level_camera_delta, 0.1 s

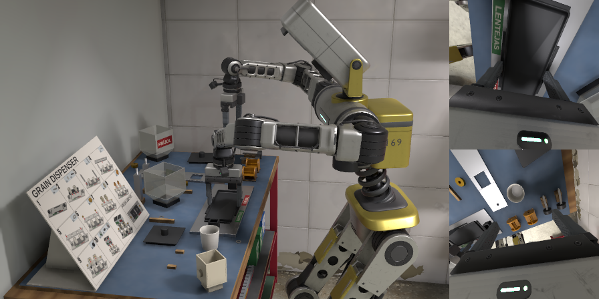R 12 652 2028, -1 100 0, 39 1 92, 110. L -23 804 1685, -1 100 -3, -98 0 19, 84. Base. Camera 1628, -1 35 94, 100 3 0

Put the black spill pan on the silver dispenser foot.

R500500500 L498504498500499500490 B500500500
